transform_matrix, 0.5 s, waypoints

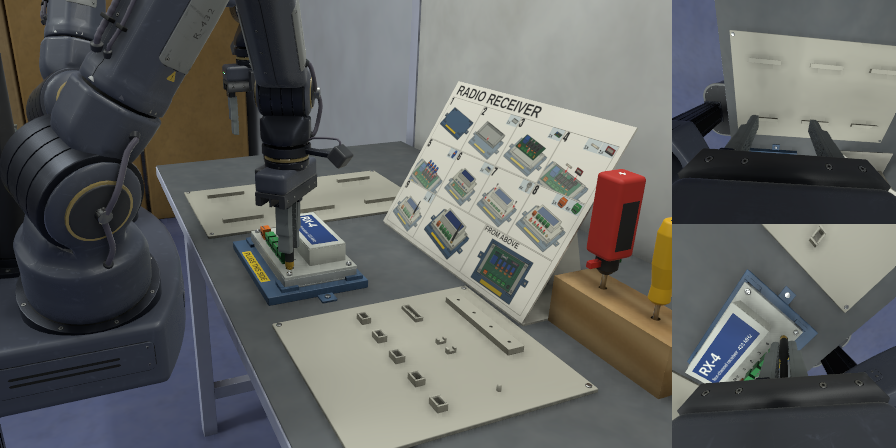R 340 -41 71, 0 0 -100, -69 -72 0, 13. L 393 326 165, 0 0 -100, 100 -1 0, 72. Base. Camera 82 -869 443, 35 86 -37, 93 -37 0
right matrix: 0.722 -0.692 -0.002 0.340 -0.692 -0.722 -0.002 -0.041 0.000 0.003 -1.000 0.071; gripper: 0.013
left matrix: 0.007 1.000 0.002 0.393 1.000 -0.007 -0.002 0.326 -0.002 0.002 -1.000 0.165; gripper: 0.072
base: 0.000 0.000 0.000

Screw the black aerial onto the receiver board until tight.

right matrix: 0.192 -0.981 -0.004 0.340 -0.981 -0.192 -0.002 -0.040 0.001 0.005 -1.000 0.072; gripper: 0.028
left matrix: 0.007 1.000 0.002 0.393 1.000 -0.007 -0.001 0.327 -0.001 0.002 -1.000 0.165
